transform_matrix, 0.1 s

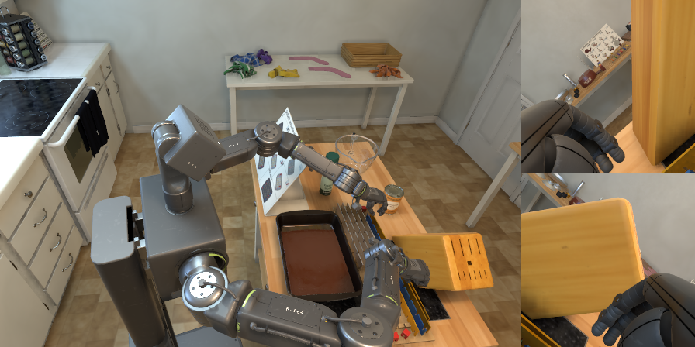R 652 -234 1064, 24 -6 -97, 94 -22 24, 9, tips 12 28 104, 20 50 106, 5 50 105, -8 34 56, -18 33 50. L 709 26 1064, 23 -6 -97, -95 22 -24, 9, tips 13 -29 104, 20 -50 106, 5 -50 105, -8 -34 55, -18 -33 50. Base. Camera 41 -575 1894, 27 72 -64, 94 -33 3
right matrix: 0.231 0.943 0.238 0.652 0.973 -0.224 -0.056 -0.234 0.000 0.245 -0.970 1.064; gripper: 0.009; thumb: 0.012 0.028 0.104; index: 0.020 0.050 0.106; middle: 0.005 0.050 0.105; ring: -0.008 0.034 0.056; little: -0.018 0.033 0.050
left matrix: -0.229 -0.946 0.231 0.709 -0.973 0.222 -0.056 0.026 0.002 -0.238 -0.971 1.064; gripper: 0.009; thumb: 0.013 -0.029 0.104; index: 0.020 -0.050 0.106; middle: 0.005 -0.050 0.105; ring: -0.008 -0.034 0.055; little: -0.018 -0.033 0.050
base: 0.000 0.000 0.000

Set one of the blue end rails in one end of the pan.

right matrix: 0.231 0.943 0.238 0.651 0.973 -0.224 -0.057 -0.233 -0.001 0.245 -0.969 1.049; middle: 0.005 0.051 0.106; little: -0.018 0.033 0.049
left matrix: -0.229 -0.946 0.231 0.709 -0.973 0.222 -0.056 0.026 0.002 -0.237 -0.971 1.049; ring: -0.008 -0.034 0.056; little: -0.018 -0.033 0.051
